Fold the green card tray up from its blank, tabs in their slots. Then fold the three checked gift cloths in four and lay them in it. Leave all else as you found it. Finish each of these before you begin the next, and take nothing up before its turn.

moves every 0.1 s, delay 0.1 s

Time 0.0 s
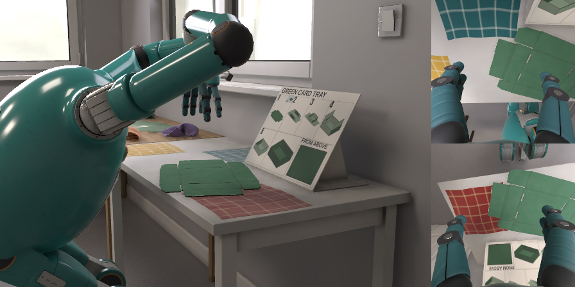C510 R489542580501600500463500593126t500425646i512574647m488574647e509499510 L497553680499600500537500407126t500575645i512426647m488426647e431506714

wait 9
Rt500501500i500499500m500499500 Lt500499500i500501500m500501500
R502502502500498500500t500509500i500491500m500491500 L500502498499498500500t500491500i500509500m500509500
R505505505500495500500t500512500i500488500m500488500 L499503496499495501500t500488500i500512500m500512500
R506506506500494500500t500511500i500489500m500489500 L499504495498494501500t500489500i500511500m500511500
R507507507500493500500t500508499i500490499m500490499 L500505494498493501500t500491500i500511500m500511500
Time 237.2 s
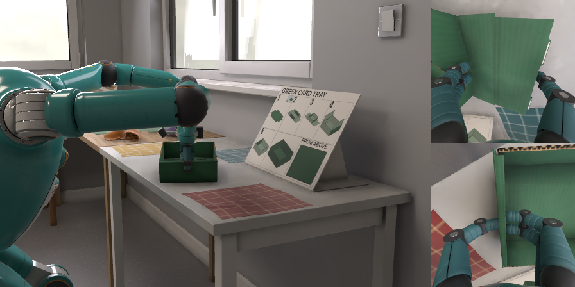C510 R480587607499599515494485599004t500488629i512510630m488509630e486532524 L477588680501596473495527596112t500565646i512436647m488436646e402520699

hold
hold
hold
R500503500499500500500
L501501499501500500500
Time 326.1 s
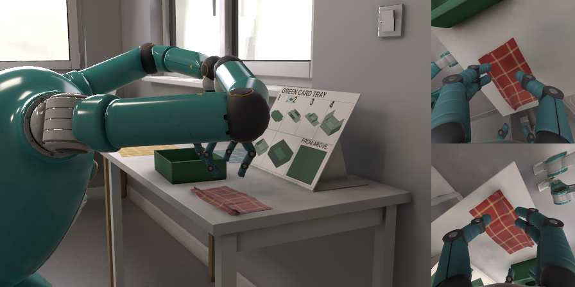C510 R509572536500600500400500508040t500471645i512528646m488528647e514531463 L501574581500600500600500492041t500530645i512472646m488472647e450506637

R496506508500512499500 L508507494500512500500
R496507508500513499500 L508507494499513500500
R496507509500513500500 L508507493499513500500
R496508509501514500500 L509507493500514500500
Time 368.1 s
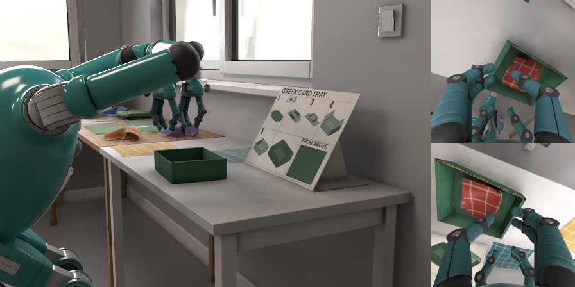C510 R462558643505600505427500569028t500476645i512522647m488522647e479509570 L480561663496600495573500431028t500523645i512478646m488478647e422505711

B501532500
B501534500
B500535500
B500536500
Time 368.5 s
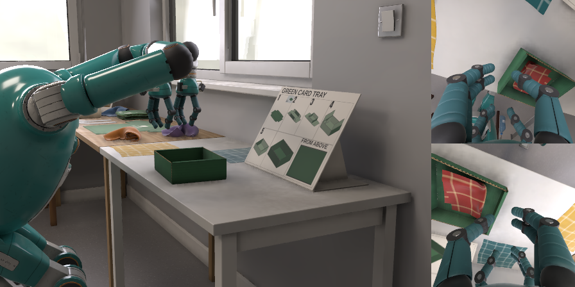C510 R457558656505600505427500569028t500476645i512522647m488522647e474509582 L475561676496600495573500431028t500523645i512478646m488478647e417505724

B501538500
B501539499
B500539499
B500539500
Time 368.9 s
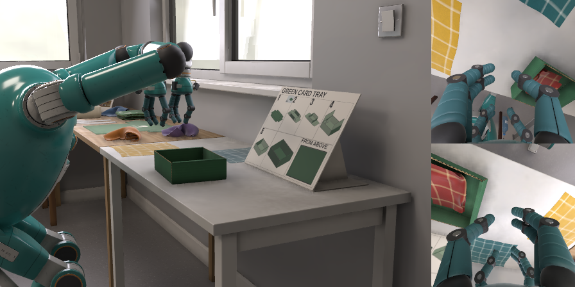C510 R451558671505600505428500569028t500476645i512522647m488522647e468509597 L469561691496600495572500431028t500523645i512478646m488478647e412505739

B501540500
B501540500
B500540500
B500539500
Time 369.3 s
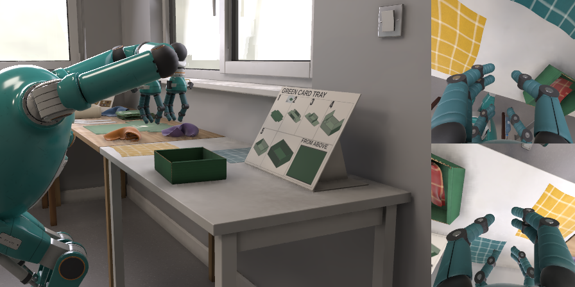C510 R445558687505600505428500569028t500477645i512522647m488522647e462509613 L463561707496600495572500431028t500523645i512478646m488478647e405505755

B501538500
B501537500
B500537499
B500536499
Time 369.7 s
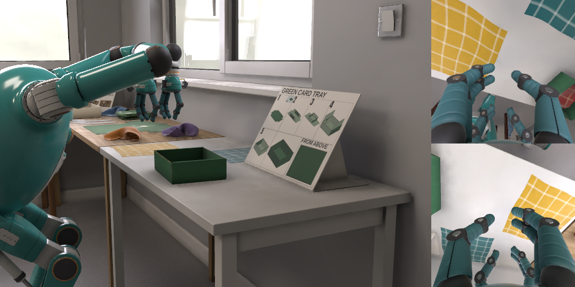C510 R439558703505600505428500569028t500476645i512522647m488522647e456509629 L457561722496600495572500431028t500523645i512478646m488478647e400505771

B500534500
B501532500
B501530500
B501529500
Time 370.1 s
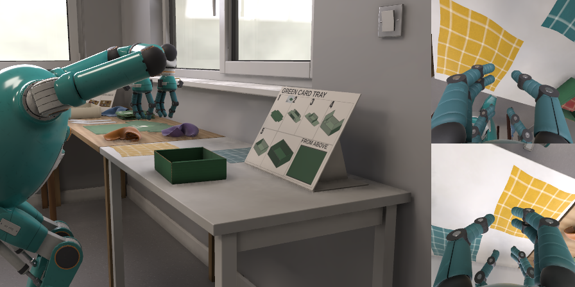C510 R433558717505600505428500569028t500477645i512522647m488522647e451509643 L452561736496600495572499431028t500523645i512478646m488478647e394505784

B500526500
B500524500
L500500499 B500521500
B500519500
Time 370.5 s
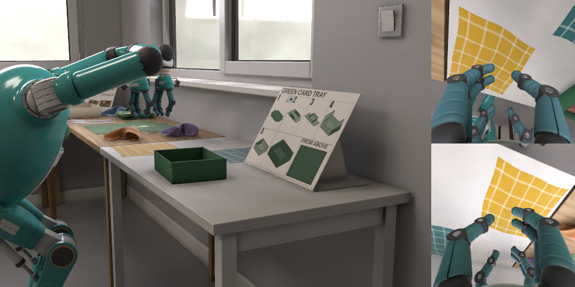C510 R429558728505600505428500569028t500477645i512522647m488522647e447509654 L447561747496600495572499431028t500523645i512478646m488478647e390505795

B500516500
B500514499
B500511499
B500508500
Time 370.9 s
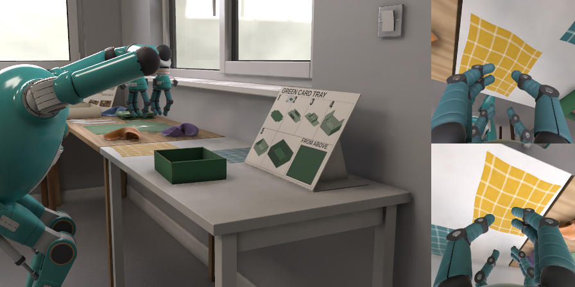C510 R426558734505600505428500569028t500477645i512522647m488522647e444509660 L445561754496600495572499431028t500523645i512478646m488478647e388505802

B500504501
hold
hold
R502500498500497500500t500499500i500501500m500501500 L498500502500497500500t500502500i500499500m500499499
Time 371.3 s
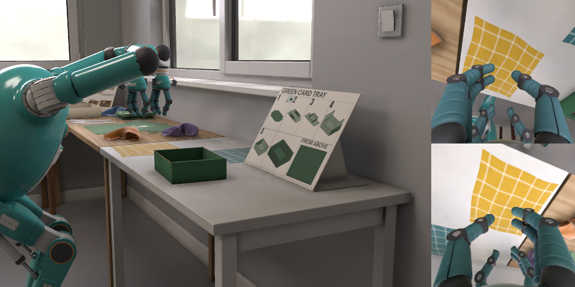C510 R426558736505600505428500569028t500477645i512522647m488522647e443509662 L444561756496600495572499431028t500523645i512478646m488478647e387505804

R503500497500494500500 L496500505500494500500
R503501496499493500500 L494501506501493500500m500499500
R504501495499492500500i500501500m500501500 L493501505501492500500
R505501494499491500500 L493501507501491500500
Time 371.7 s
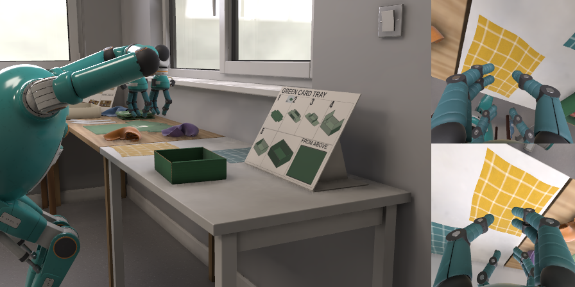C510 R427558735505600505423501564030t500476645i512523647m488523647e444509661 L442561757496600495577500436031t500525645i512477646m488477646e385505806

R505502494499490501500 L493502507501490500500
R505503494499489501500 L493503507500489500500
R505504494500488500500 L492504507500488500500
R506505494500488500500 L491505507501488500500
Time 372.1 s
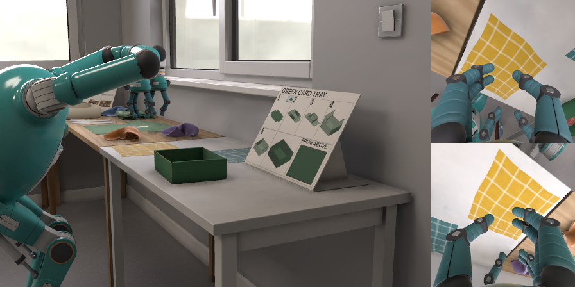C510 R429559732503600504414501552031t500476645i512523647m488523647e444511659 L439562760497600496586500448031t500525645i512477646m488477647e382504809

R506505493499488500500 L491505507501488500500
R506506493499487500500 L491506507501487500500
R506507494499487501500 L491508507501487500500
R507508494499487501500 L491509507501487500500
